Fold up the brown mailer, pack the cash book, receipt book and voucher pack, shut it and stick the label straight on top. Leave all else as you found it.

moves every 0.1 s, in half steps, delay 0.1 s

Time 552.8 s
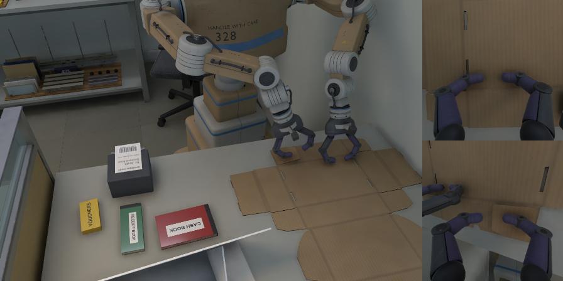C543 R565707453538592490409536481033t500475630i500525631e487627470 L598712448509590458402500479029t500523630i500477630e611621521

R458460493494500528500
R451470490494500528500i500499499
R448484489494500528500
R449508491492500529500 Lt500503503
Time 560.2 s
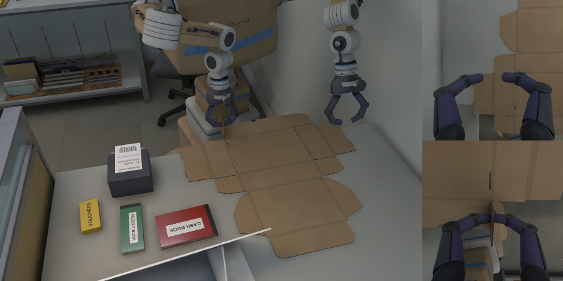C543 R506703481504599483403500477000t500491629i500505631e467607466 L597678455512591459404500473030t500523630i500477631e603601534

R510498498500506500500 B491486517
R510496498499506498500 B491486517
R511496500500508500500 B491486518
R512498497500508500500 B490486518
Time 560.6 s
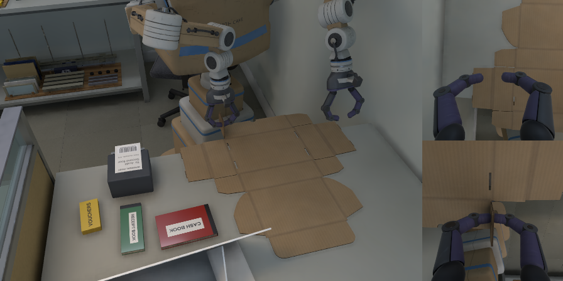C543 R506703481504598483403500477000t500491629i500505631e467607465 L595678460514591460405500468030t500523630i500477631e598601539

R510498498500506500500 B491486517
R510496498499506498500 B491486517
R509496496499506498500 B491487516
R510498498500506500500 B491487516
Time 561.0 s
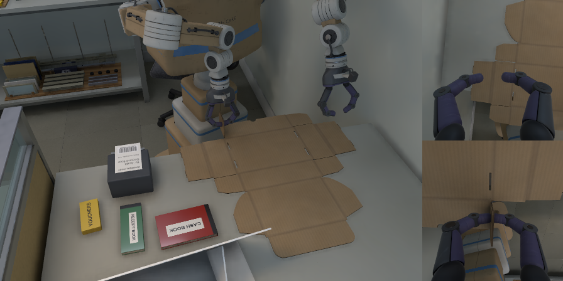C543 R506703481504599483403500477000t500491629i500505631e467607465 L594678465516591461407500463030t500523630i500477631e593601545

R511498500500506500500 B492487516
R510498498500506500500 B492488515
R507496497500506500500 B493489513
R506496500498504501500 B494490512
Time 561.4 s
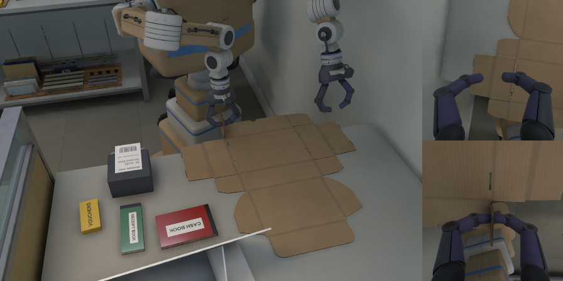C543 R506703481504599483403500477000t500491629i500505631e467608465 L592678471518591462409500459030t500523630i500477631e588601550

R506496500498504501500i500473475 B494491511
R506498500500504500500 B494492510
R504498500 B495493508
R502498499499502498500 B497494507
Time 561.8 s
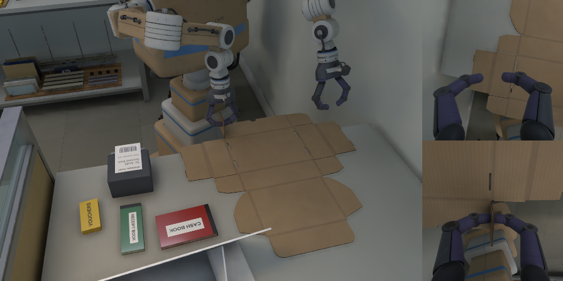C543 R506703482504598483403500477000t500491629i500505630e467608465 L591678474519591462410500456030t500523630i500477631e584601553

B498496505
R501496502500502500500 B498498503
R501496502
hold
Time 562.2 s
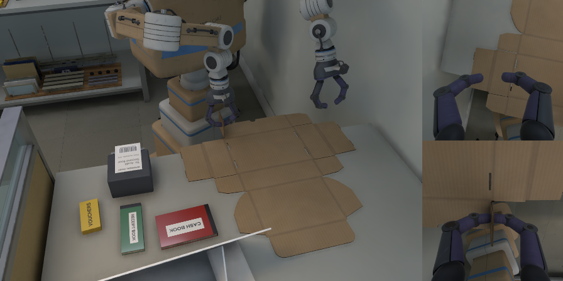C543 R505703481504598483403500477000t500491629i500505630e467608464 L590678475519591463411500454030t500523630i500477631e582601555

hold
L493518520504506505500
L487540538510512509500
L483558554513516516500
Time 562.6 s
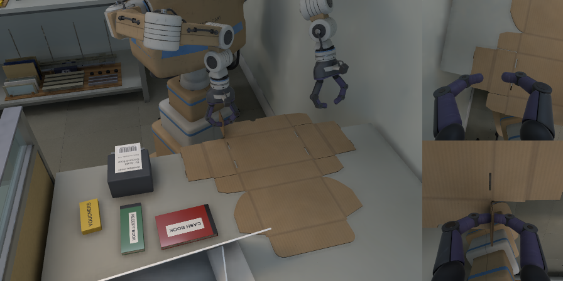C543 R505703481504598483403500477000t500491629i500505630e467608465 L590680477518591463410500456030t500523630i500477631e583601556

L482568561515518520500
L480574567517520519500
L479572565515520520500
L482564557512518519500
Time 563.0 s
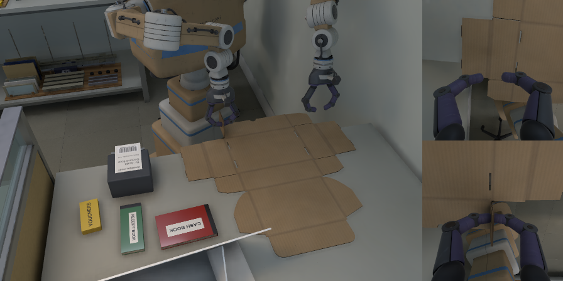C543 R506703482504598483403500477000t500491629i500505630e467608464 L586694489502596472406493467030t500523630i500477631e591607560

L485550547511516515500
L490528528
L496506510502502504500
L499498503
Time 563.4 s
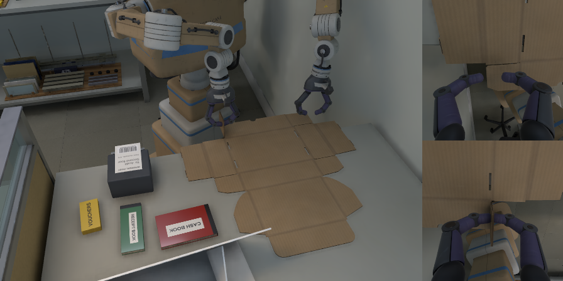C543 R506703482504598483403500477000t500491629i500505630e467608465 L583706499490597479404485477030t500523630i500477631e595613564

hold
L499498503499500503500t500502500i500499500
L499504509496500517500
L500510515491500532500
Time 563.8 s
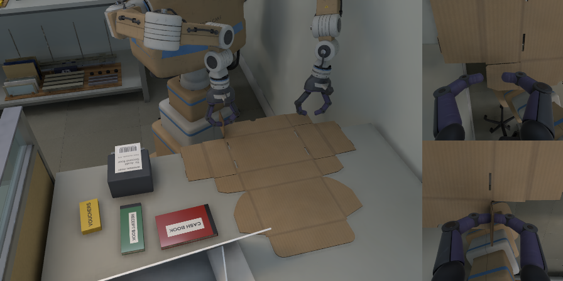C543 R506703482504598483403500477000t500491629i500505630e467608465 L583706499488597479404483477031t500524630i500477631e596613564

L503518512490500539500
L505522507491500541500
L501530502490500539500
L496532502489500532500
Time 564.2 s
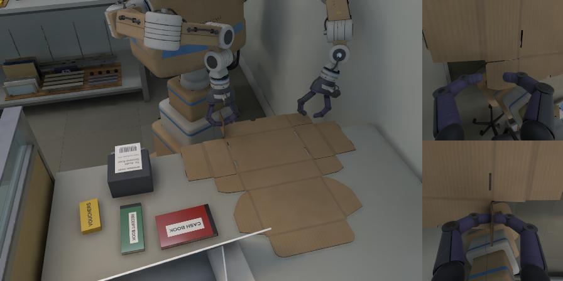C543 R506703482504598483403500477000t500491629i500505630e467608464 L583710501464589474412458478033t500525630i500476631e602622571

L485520500493500520500
L474500495
L469492493499500498500
L474490495501500493500
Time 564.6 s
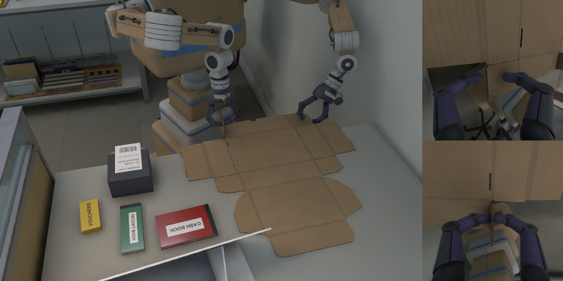C543 R506702482504598483403500477000t500491629i500505630e467608465 L580714500450581470420444481033t500525630i500476631e603629572

L481486497505500485500
L488480498506500474500
L489472500508500467500
L487466499509500464500
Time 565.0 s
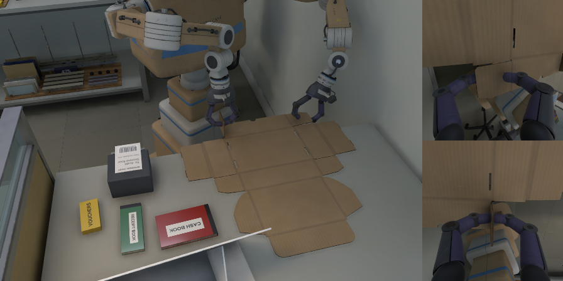C543 R506703482504598483403500477000t500491629i500505630e467608465 L577711499462589473413456479033t500525630i500475631e601622570

L481458497510500466500
L474454495509500470500
L465456493505500476500
L455462490504500483500
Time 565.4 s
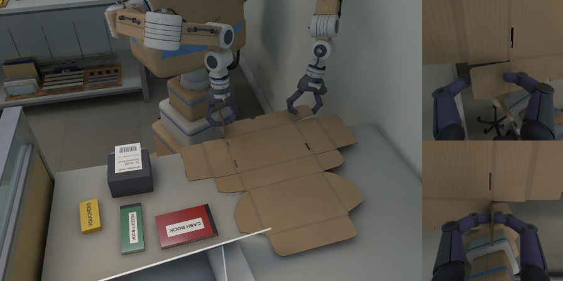C543 R506702482504598483403500477000t500491629i500505630e467608465 L574704499482596478405477477034t500525630i500475631e596614565

L448468489
L443474487501500502500
L443488489499500509500i500502499
L441498487497500514500
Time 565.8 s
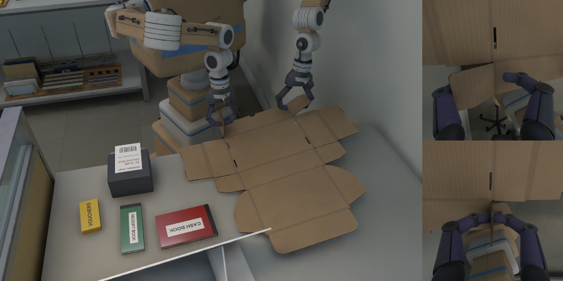C543 R505702481504598483403500477000t500491629i500505630e467608465 L564698496488597479404483477036t500525630i500473631e590609559

L448510489494500518500i500505498
L455518490493500520500i500506498
L463526494494500522500i500507498
L472530494495500519500
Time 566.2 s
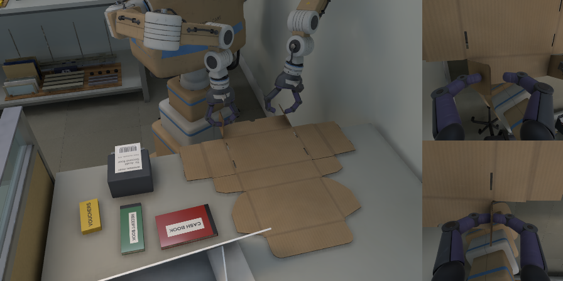C543 R505703481504598483403500477000t500491629i500505630e467608465 L553700494477594476407472477034t500525630i500475630e590613558

L481530497497500514500
L487528499497500508500i500501500
L492522501i500500501
L496514502
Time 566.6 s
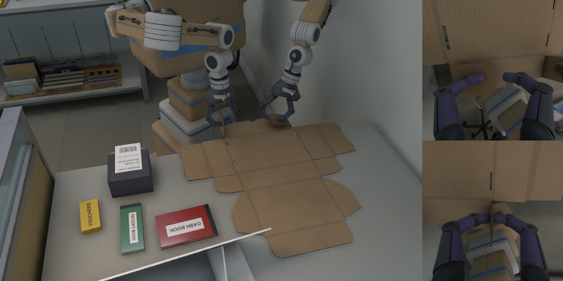C543 R506703482504598483403500477000t500491629i500505631e467608465 L549706492467591474410462478030t500525630i500478629e592621558

L498506501500500500500i500499501
Rt500517488 Li500498501
Li500497502
hold
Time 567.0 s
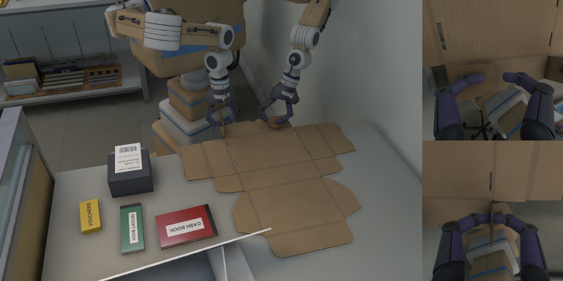C543 R506703482504598483403500477000t500491630i500505631e467608465 L548708492467591474410461478030t500525630i500478630e592623558

L499498503i500496502
Li500496502
Li500495502
L499496503
L504482505503500490500i500495502
L513464505505500481500
L525454507505500476500i500497500
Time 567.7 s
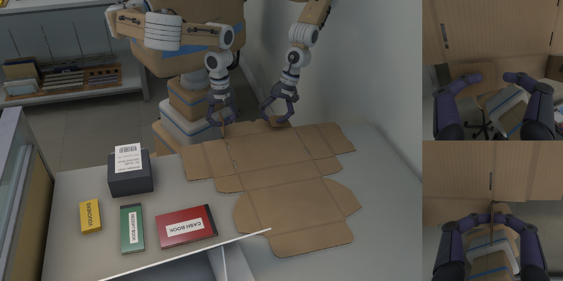C543 R506703482504598483403500477000t500491630i500505631e467608465 L549706493471592475409466478034t500525630i500474632e591621557

L534456510506500474500
L545468514508500473500i500501499
L551482514508500473500i500503499
L551504514508500471500
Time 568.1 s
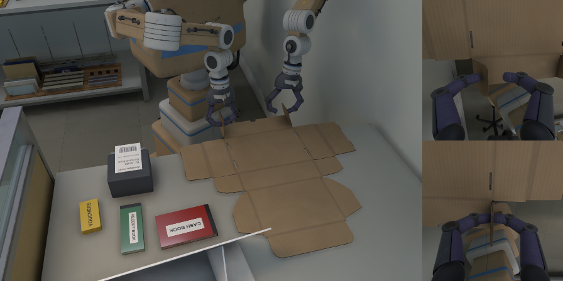C543 R506703482504598483403500477000t500491630i500505631e467608465 L558699495489597479404484477036t500525630i500473631e587611556

L544522512506500474500
L525520509504500483500
L506506504501500493500
L499498503
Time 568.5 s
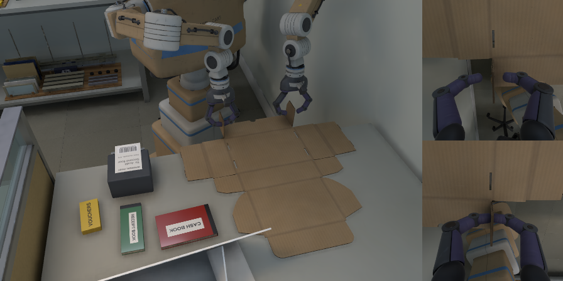C543 R506703481504598483403500477000t500491630i500505631e467608465 L566702497503599483403499476034t500525630i500475631e584609553

hold
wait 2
L499498503
L498498505 B500501498
R499498503500498500500 L499498507500498500500 B501502496
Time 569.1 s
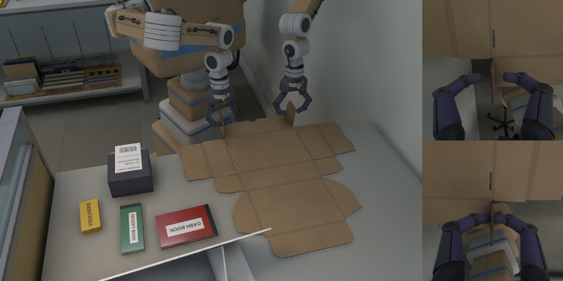C543 R505703482504598483403500477000t500491630i500505631e467608465 L566703497504598483403500476034t500525630i500475631e584609553

R500498504500496500500 L497498508 B502503494
R500498504500496500500 L497498510500496500500 B503504492
R500496504500496500500 L496498512500496500500 B503505490
R500496504500496500500 L497496514500496500500 B504506488
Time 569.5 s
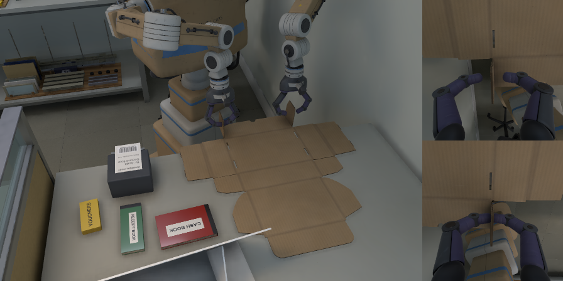C543 R505703482504598483403500477000t500491630i500505631e467608465 L566703497504598483403500476034t500525630i500475631e585609552

R500496504500494500500 L496496517500494500500 B504507486
R500498504500494500500i500472474 L497498519500494500500 B505508484
R500498506500494500500 L496498521500494500500 B505509483
R500498506500492500500 L496498521500492500500e504494505 B506510481
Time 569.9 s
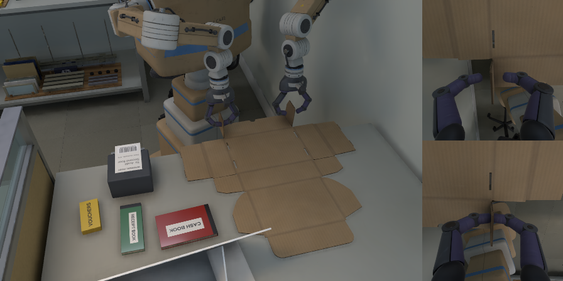C543 R505703481504599483403500477000t500491630i500505631e466608466 L566703497504598483403500477034t500525630i500475631e589609549

R500496506500492500500 L495498524500492500500 B507511480
R500496506500492500500 L496498523500492500500 B507511479
R500498506500490500500 L495496526500492500500 B507511478
R499498507499490498500 L495496526500490500500 B507512476
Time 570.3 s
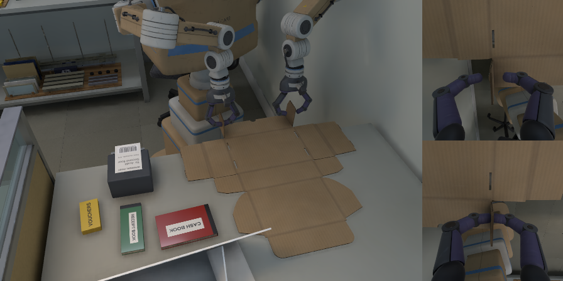C543 R506702481504599483403500477000t500491630i500505631e465608467 L566703496504598483403500477034t500525630i500475631e594608544

R499498507500490500500 L494496526500490500500 B507512476
R501496508500490500500 L494498528500490500500 B508513475
R501496508500490500500 L496498528500490500500 B508513476
R500498506500492500500 L495498526502490499500 B507512476
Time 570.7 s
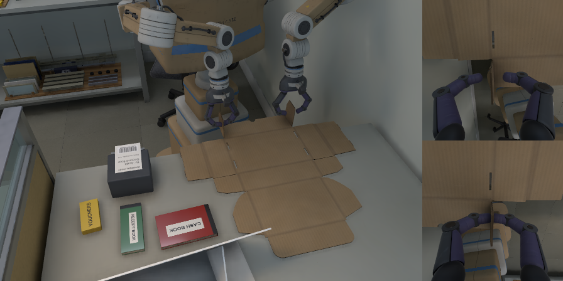C543 R505702481504598483403500477000t500491630i500505631e464608469 L566703496504598482403500477034t500525630i500475631e600607538

R500498506500492500500 L494496526502492499500 B507512476
R499498507500490500500 L494496526500492500500 B508512476
R499498507500490500500 L495498526500490500500 B508512476
R500498506500492500500 L495500526500490500500 B507512477
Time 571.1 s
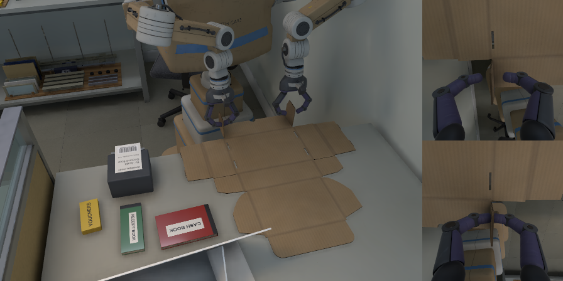C543 R505703481504599483403500477000t500491630i500505631e462608471 L566702496504598483403500477034t500525630i500475631e604607530

R500496506500492500500 L495498526500492500500 B507512478
R500496506498492501500 L495496526500492500500 B507511478
R500498506500492500500 L496498521502492499500 B506510480
R498498505500492500500 L493498520502492499500 B506510481
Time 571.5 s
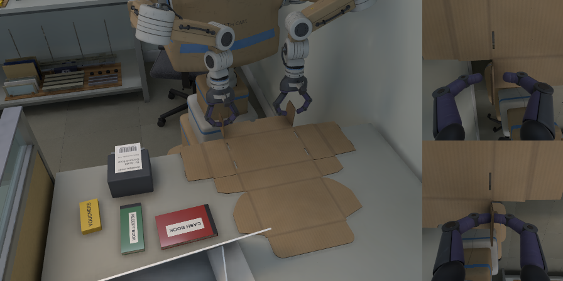C543 R505703481504598483403500478000t500491630i500505631e462608473 L566702496504598483403500477034t500525630i500475631e607607523

R498496505500494500500 L494498522500494500500 B506509482
R500496504500494500500 L497498519500494500500 B505508484
R500498506500494500500 L498498516500494500500 B504507486
L497496514500496500500 B504507488
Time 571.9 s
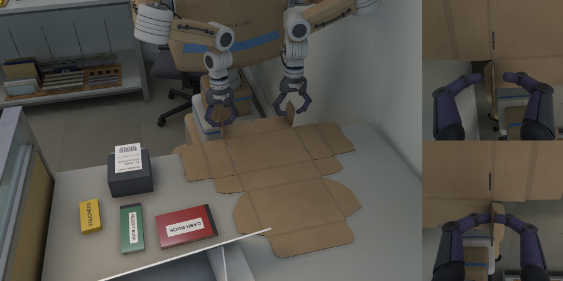C543 R505703481504599483403500477000t500491630i500505631e461607475 L566703496504598483403500477034t500525630i500475631e608607515

R500498504500496500500 L497496514500496500500 B503506489
L497498510 B502504491
L497498508500498500500 B502503494
R499496503499498498500 L499498507 B502502496
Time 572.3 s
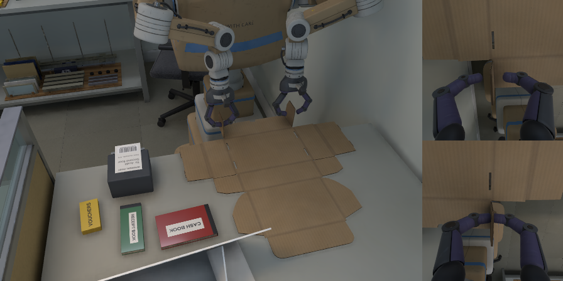C543 R505703481504599483402500478000t500491630i500505631e460608475 L566703496504598483403500477034t500525630i500475631e608607512

hold
R499498503500500500500
hold
hold
Rt500516489i500473475 Li500501500
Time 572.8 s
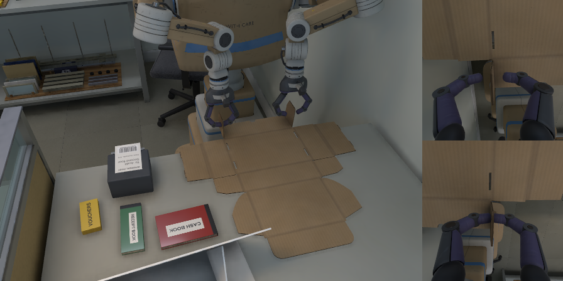C543 R505703481504598483403500478000t500491630i500505631e460608475 L566703496504598483403500478034t500525630i500475631e608607511

Rt500508495i500485489 L499496503t500499499i500503499
R499494503t500499500i500499500 L499494503t500495498i500509497
Rt500498500i500502500 Lt500498499i500504498
R500490500t500496500i500505500 L500490500t500495498i500508497
R499470498t500489499i500514499 L502470499t500502501i500496502
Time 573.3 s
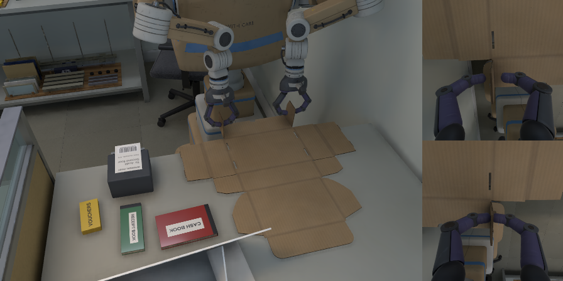C543 R505702481504598483403500478001t500489630i500507631e460607475 L566702496504598483403500478024t500522629i500481629e608606511

R501448493t500485500i500518499e485456511 L504448494t500502502
R503446475501500497500t500491500i500513500e478448515 L511446474499500503500
R506458450502500495500i500506500 L519458451498500505500
R510480420501498493500t500501500 L529480428499500507500
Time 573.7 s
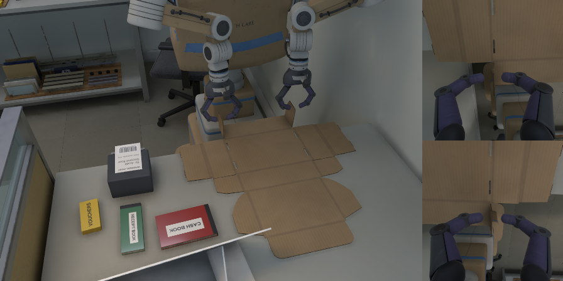C543 R506693477506598483403502478030t500476630i500523630e457600478 L568693492502598482403498478029t500523630i500478630e611601514

R512498402501498491500 L539498411497498510500
R513508395502500488500 L545508404497498510500
R512510391502500488500 L548512400496500510500
R509512395502498488500 L545512404496500510500
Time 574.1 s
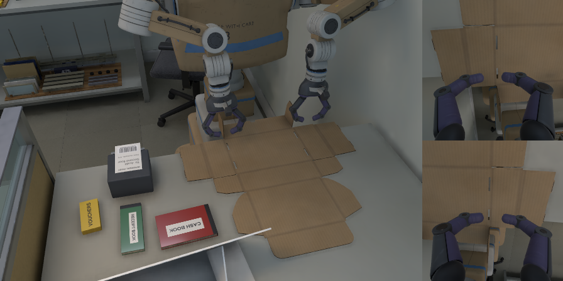C543 R509693456512598486403509477030t500477630i500523630e451602476 L576693472496598482403492477029t500523630i500477631e617604516

R504518399500498489500 L549516409496498510500
R491530409499500492500 L555528423495498509500
R476540421498500494500 L560540441
R469544439 L556544462
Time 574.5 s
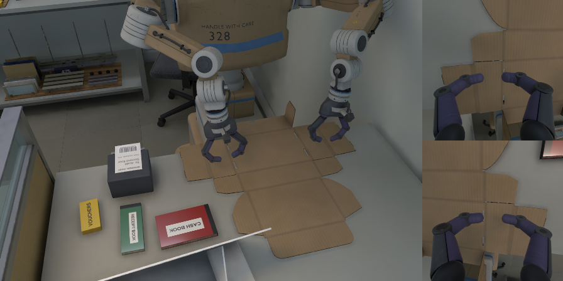C543 R508698435518598488404515477030t500477630i500523630e453609474 L587698454489597481404484476029t500523630i500477631e618611515

R465540458 L547540478
R476524479 L529524492
L513508499
hold
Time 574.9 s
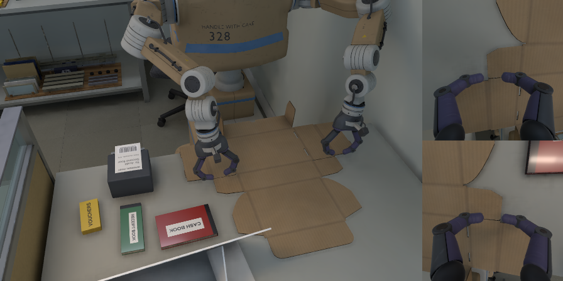C543 R503705427519597487404516476030t500477630i500523630e452616473 L595705449489597480404484476029t500523630i500477631e618617513

hold
R496516500 L495514498500502500500
R495532498500502500500 L493532494
R497532499 L496532495
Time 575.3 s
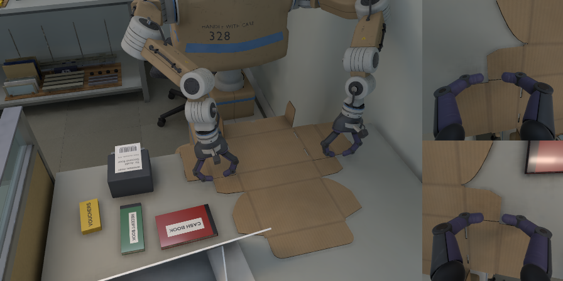C543 R502709426519597487404516477030t500477630i500523630e453618472 L595709448489597480404484477029t500523630i500477631e616619512

R501522502 L496520500
R507510506 L489508500
R512500508 L483502501
R516496508 L482498499
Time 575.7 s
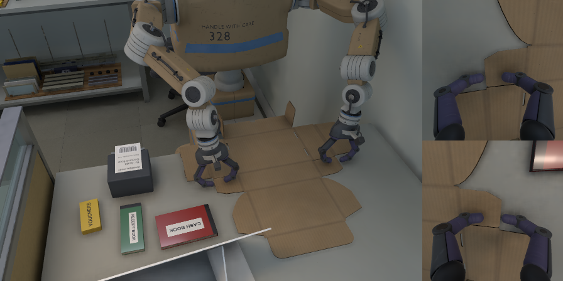C543 R503712426519597487404516477030t500477630i500523630e454620472 L593712448489597480404484477029t500523630i500477630e615621511

R516496507 L483498501
R516498507i500498500 L485498500
R513498505i500495500 L485498500
R510494504i500492499 L487494499i500506500
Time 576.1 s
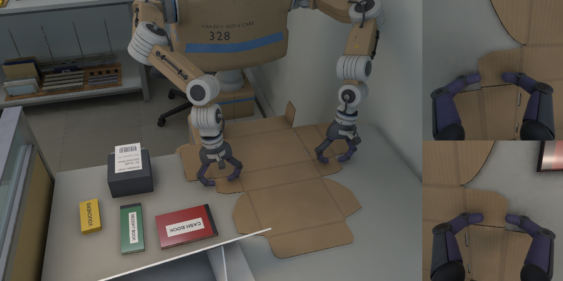C543 R506712427518597486404515477036t500477630i500529631e456620472 L591712447490597480404485477035t500523630i500472631e613621510

R509490505i500490499 L489490500i500508499
R507482506i500488498 L492482501i500510498
R507474506i500486496 L492476501i500512497
R509468505i500485495 L489468500i500514496
